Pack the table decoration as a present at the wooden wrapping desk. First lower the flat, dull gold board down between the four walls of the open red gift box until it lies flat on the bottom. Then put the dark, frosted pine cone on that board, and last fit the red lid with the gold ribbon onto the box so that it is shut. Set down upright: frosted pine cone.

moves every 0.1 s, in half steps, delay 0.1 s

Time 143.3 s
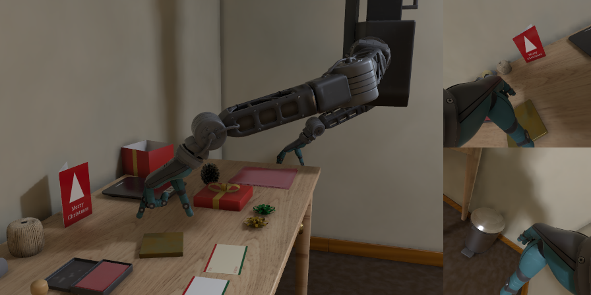C514 R587653753501600500405501530096t515488623i521606624m504606625r487607622e690563751 L470600484500600500600500507071t515512623i516397625m506456574r490460566e579529502

hold
hold
L499502480
L498508464
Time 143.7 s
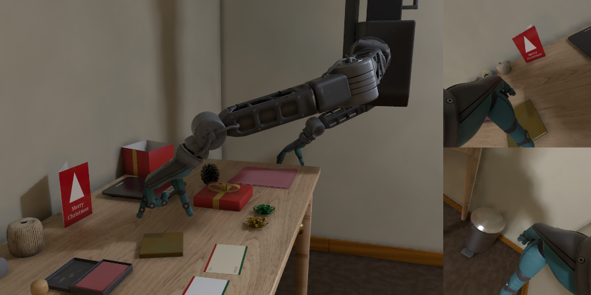C514 R587653753501600500405501530096t515488623i521606624m504606625r487607622e690563751 L470600484500600500600500507071t515512623i516397625m506456574r490460566e579529502

L496530466500498500500
L497552480
L500564494
L500562498
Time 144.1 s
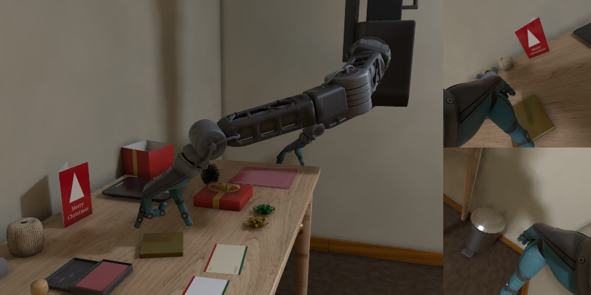C514 R586653752501600500405501530096t515488623i521606624m504606625r487607622e690563751 L470606478500600501600500507071t515512623i516397625m506456574r490460566e577536504

L500548500
L500532500
L500514500
L500506500
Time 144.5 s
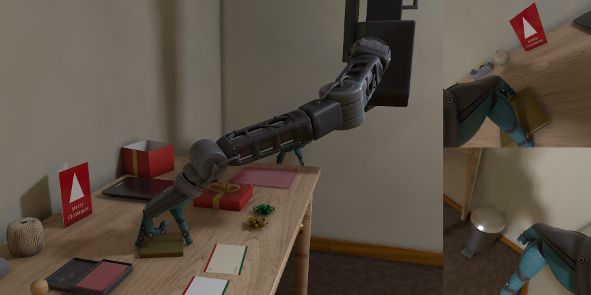C514 R586653753501600500405501530096t515488623i521606624m504606625r487607622e690563751 L470616478500600501600500507071t515512623i516397625m506456574r490460566e575543507

Li500497499
R500500500
Li499496498
L500504500
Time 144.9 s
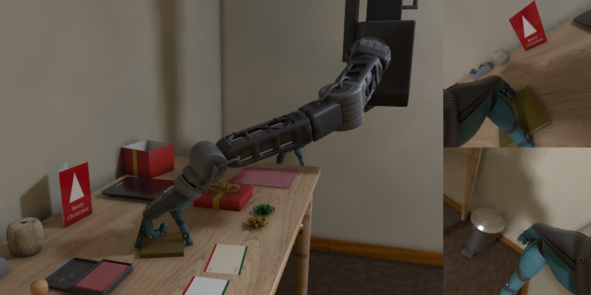C514 R586653753501600500405501530096t515488623i521606624m504606625r487607622e690563751 L470616478500600500600500507072t515513623i516395624m506456574r490460566e575543507

L500508500t499498500
Lt499498501
hold
hold
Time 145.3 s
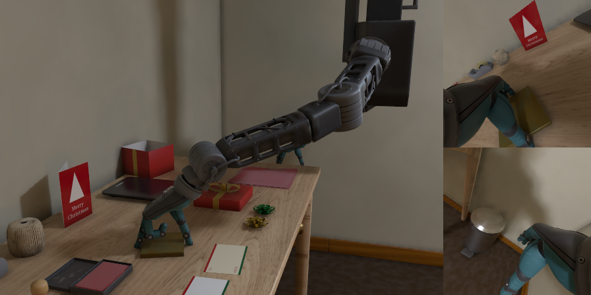C514 R586653752501600500405501530096t515488623i521606624m504606625r487607622e690563751 L469616478500600500600500508073t515514622i515396624m506456574r490460566e575544508

Lt500496501
Li500496498
Lt499495501
Lt499486503i500504501
L502500500t500487502i500505501
L502496502i500505501
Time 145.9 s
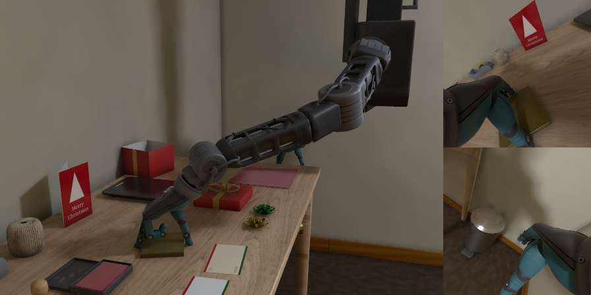C514 R586653752501600500405501530096t515488623i521606624m504606625r487607622e690563751 L470616478500600500600500508071t515513622i515396624m506456574r490460566e575544508

L504498502t500494502
Lt500490502i500510502m500500498r500499498
Lt500484503i500516503m500500497r500500497
L500500500t500480503i500515503m500500497r500500497
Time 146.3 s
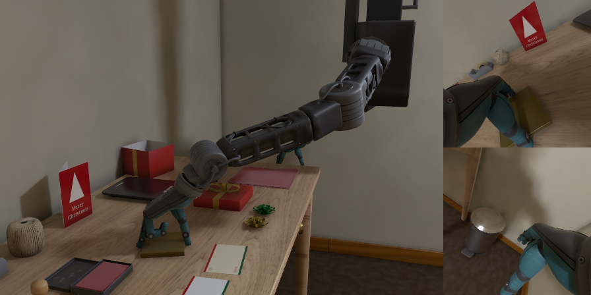C514 R586653753501600500405501530096t515488623i521606624m504606625r487607622e690563751 L470616478500600500600500507066t515509624i515400625m506456574r490460566e575543507

Lm500500497r500500497
Lm500500497r500500497
Lm500500497r500500497
hold
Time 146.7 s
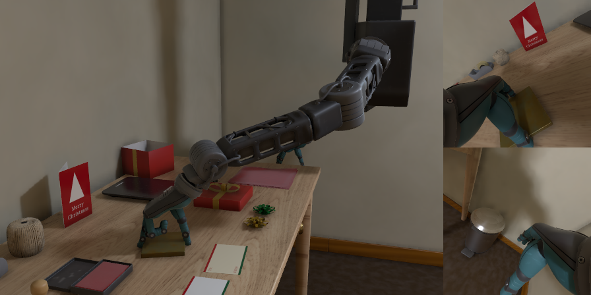C514 R586653753501600500405501530096t515488623i521606624m504606625r487607622e690563751 L470616478499600500600501507065t515509624i515401626m506456570r490460562e575543507

Lm500500497r500500497
hold
Lm501500497r500499497
hold
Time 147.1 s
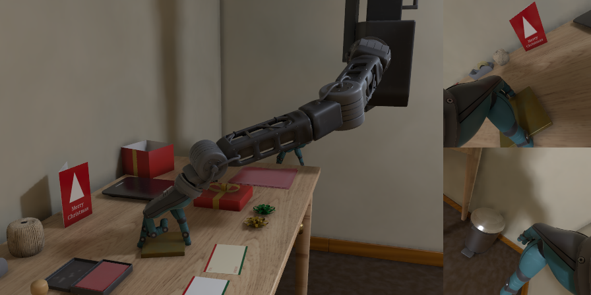C514 R586653753501600500405501530096t515488623i521606624m504606625r487607622e690563751 L470616478499600500600501507065t515509624i515401626m506456566r490460558e575543507

Lm500500497
Lm500499498r500499499
hold
L502502500
Lr499498499
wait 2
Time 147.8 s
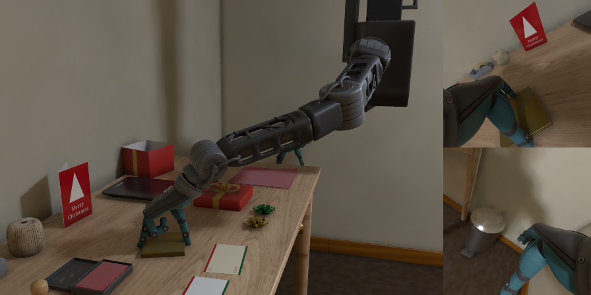C514 R586653753501600500405501530096t515488623i521606624m504606625r487607622e690563751 L470616478499600500600501507065t515509624i515402626m507455563r490457556e575543507

L502490500
L502476500
L500454498
L500438498
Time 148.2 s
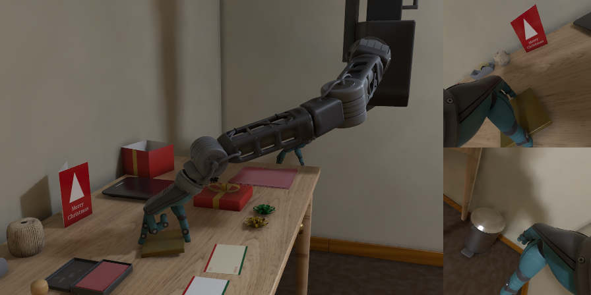C514 R586653753501600500405501530096t515488623i521606624m504606625r487607622e690563751 L470612478499600500600501508057t515503625i515407627m507455563r489456555e576541506

L500418500t500491500i500503500
L500402504i500501500
L495396518500502500500t500510498i500485497m500501511r501503511
L490402541500506500500t500509498
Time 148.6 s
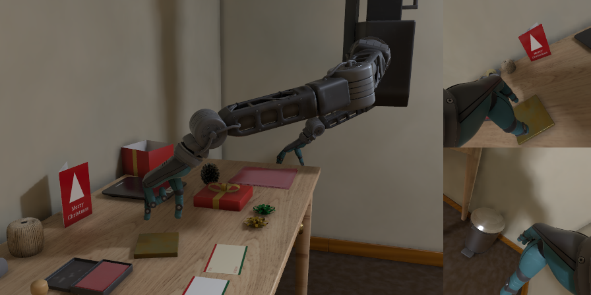C514 R586653753501600500405501530096t515488623i521606624m504606625r487607622e690563751 L470595478500600500600500507036t515488626i515419629m507455563r489456555e579531503

L485426577502510502500t500506499i500486497
L486460575502510502500t500499499
L493488543t500496500i500495498
Lt500496500i500495498
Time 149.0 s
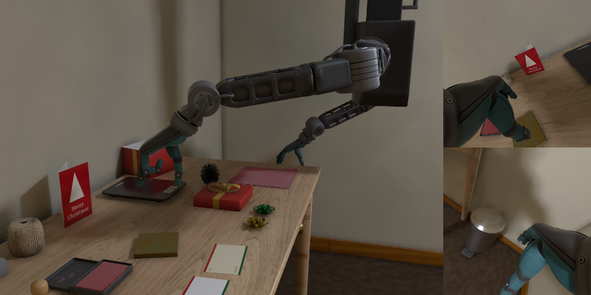C514 R586653753501600500405501530096t515488623i521606624m504606625r487607622e690563751 L467583491499600500600501502048t515495625i515408627m507456574r490459566e580522501

Lt500496500i500491498
Lt500496500
hold
Lt500497500
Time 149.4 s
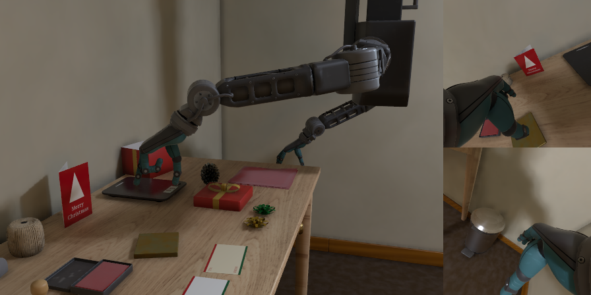C514 R586653753501600500405501530096t515488623i521606624m504606625r487607622e690563751 L467583491499600501600501502047t515490625i515400626m507456574r490459566e580522501

Lt500497500
Lt500497500
hold
Lt500498500
Lt500498500
Lt500499500i500503501
Lt500502500i500501500
Lt500498500i500504500
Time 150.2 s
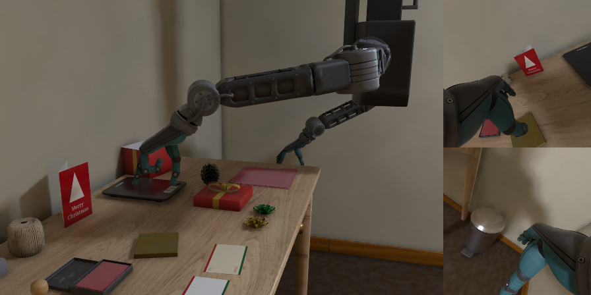C514 R586653753501600500405501530096t515488623i521606624m504606625r487607622e690563751 L467583491499600501600501502043t515486625i515399625m507456574r490459566e580522501

Lt500498500i500502500
Lt500498500i500499499
Lt500498500
hold
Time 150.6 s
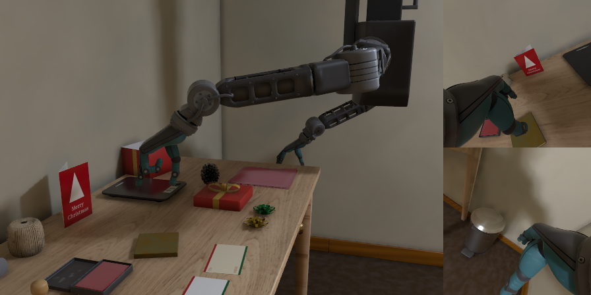C514 R586653753501600500405501530096t515488623i521606624m504606625r487607622e690563751 L467583491499600501600501502037t515484625i515407627m507456574r490459566e580522501

Li500491498
Lt500498500
hold
Lt500498500
Lt500498500
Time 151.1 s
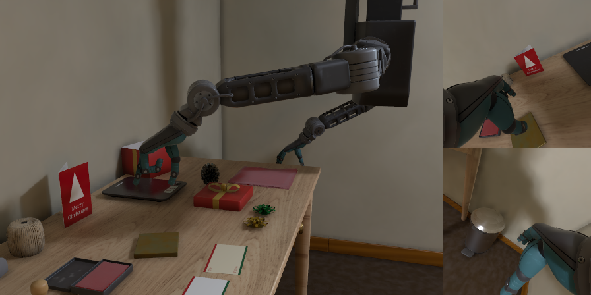C514 R586653753501600500405501530096t515488623i521606624m504606625r487607622e690563751 L467583491499600501600501502039t515481625i515399625m507456574r490459566e580522501

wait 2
Lt500499500
hold
Lt500499500
hold
Lt500499500
Lt500503500
Lt500498499i500505501r500500499
Lt500503500i499500500r500501500
Lt500499500i500502500
hold
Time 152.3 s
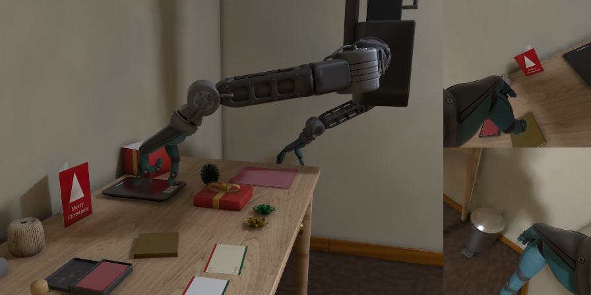C514 R586653753501600500405501530096t515488623i521606624m504606625r487607622e690563751 L467583491499600501600501502034t515479624i515404627m507456574r490460566e580522501

Lt500499500i500501499
Lt500499500i500503500
Lt500499500i500504500
Li500505500
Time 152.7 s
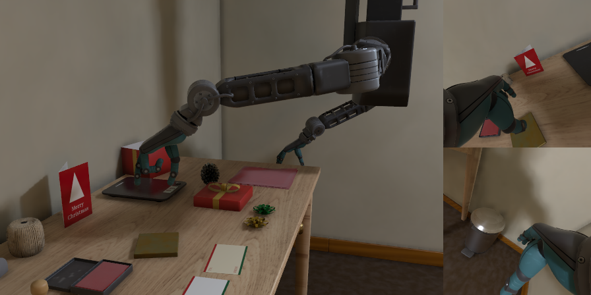C514 R586653753501600500405501530096t515488623i521606624m504606625r487607622e690563751 L467583491499600501600501502035t515480624i515404625m507456574r490460566e580522501

Lt500499500
Lt500499500i500504500
Lt500503500i500504500
Lt500504500i500504500
Li500504500
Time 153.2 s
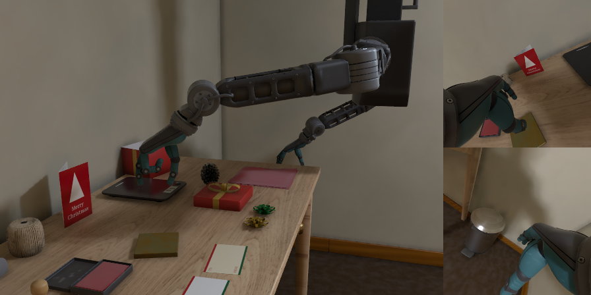C514 R586653753501600500405501530096t515488623i521606624m504606625r487607622e690563751 L467583491499600501600501502031t515480624i515411626m507456574r490460566e580522501

Li500504500
Lt500502500i500504500
Li500504500
Li500504500
Li500505500
